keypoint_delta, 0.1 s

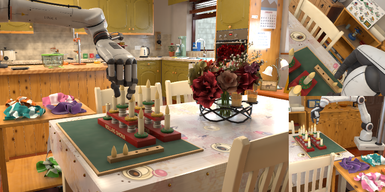R -77 160 951, 0 100 -1, 69 -1 -72, 24, tips 21 35 177, 22 98 178, 9 62 106, -14 57 94, -30 55 84. Camera 1136, 0 18 98, 100 1 0

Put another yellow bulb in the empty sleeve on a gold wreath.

R504529459498499503503499497t500500500i500500500m500500500r500500499l500501499
